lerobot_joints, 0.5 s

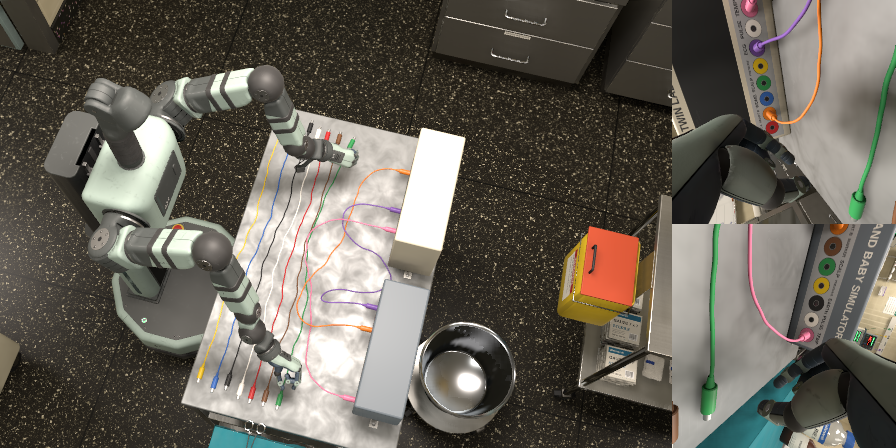R joints 122 -4 -16 106 10 31 -34, 557 -386 73, 16 -72 -68, 95 31 -11, 9, tips 13 25 105, 13 55 105, 5 37 62, -8 34 55. L joints 125 9 8 111 34 37 -32, 547 330 76, 18 68 -71, -96 27 2, 9, tips 13 -24 105, 13 -54 105, 6 -37 62, -8 -34 55. Torso joints 749. Base. Camera 720 -692 2026, -7 37 -92, 97 25 2
{"right_j1.pos": 121.6, "right_j2.pos": -4.0, "right_j3.pos": -16.1, "right_j4.pos": 106.4, "right_j5.pos": 10.0, "right_j6.pos": 30.6, "right_j7.pos": -33.7, "right_grip.pos": 11, "right_thumb_x.pos": 12.8, "right_thumb_y.pos": 24.5, "right_thumb_z.pos": 104.9, "right_index_x.pos": 12.6, "right_index_y.pos": 54.6, "right_index_z.pos": 105.4, "right_middle_x.pos": 5.5, "right_middle_y.pos": 36.7, "right_middle_z.pos": 62.4, "right_ring_x.pos": -8.5, "right_ring_y.pos": 33.8, "right_ring_z.pos": 55.3, "left_j1.pos": 124.5, "left_j2.pos": 9.1, "left_j3.pos": 8.0, "left_j4.pos": 111.4, "left_j5.pos": 34.5, "left_j6.pos": 37.4, "left_j7.pos": -32.1, "left_grip.pos": 11, "left_thumb_x.pos": 12.8, "left_thumb_y.pos": -24.3, "left_thumb_z.pos": 104.5, "left_index_x.pos": 12.9, "left_index_y.pos": -54.3, "left_index_z.pos": 105.4, "left_middle_x.pos": 5.6, "left_middle_y.pos": -36.8, "left_middle_z.pos": 61.8, "left_ring_x.pos": -8.4, "left_ring_y.pos": -33.8, "left_ring_z.pos": 55.3, "t1.pos": 748.9, "forward.pos": 0.0, "left.pos": 0.0, "turn_left.pos": 0.0}

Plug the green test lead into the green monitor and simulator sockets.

{"right_j1.pos": 114.2, "right_j2.pos": -3.7, "right_j3.pos": -8.9, "right_j4.pos": 102.1, "right_j5.pos": 30.4, "right_j6.pos": 27.5, "right_j7.pos": -7.7, "right_grip.pos": 10, "right_thumb_x.pos": 12.8, "right_thumb_y.pos": 25.0, "right_thumb_z.pos": 104.3, "right_index_x.pos": 12.5, "right_index_y.pos": 54.4, "right_index_z.pos": 105.4, "right_middle_x.pos": 5.5, "right_middle_y.pos": 36.0, "right_middle_z.pos": 62.0, "right_ring_x.pos": -8.5, "right_ring_y.pos": 33.9, "right_ring_z.pos": 54.6, "left_j1.pos": 116.5, "left_j2.pos": 10.8, "left_j3.pos": 9.5, "left_j4.pos": 102.3, "left_j5.pos": 46.7, "left_j6.pos": 31.4, "left_j7.pos": -19.1, "left_grip.pos": 11, "left_thumb_x.pos": 12.5, "left_thumb_y.pos": -23.9, "left_thumb_z.pos": 104.5, "left_index_x.pos": 13.3, "left_index_y.pos": -54.3, "left_index_z.pos": 105.4, "left_middle_x.pos": 5.6, "left_middle_y.pos": -36.9, "left_middle_z.pos": 62.0, "left_ring_x.pos": -8.4, "left_ring_y.pos": -34.0, "left_ring_z.pos": 55.0, "t1.pos": 750.0, "forward.pos": 0.0, "left.pos": 0.0, "turn_left.pos": 0.0}
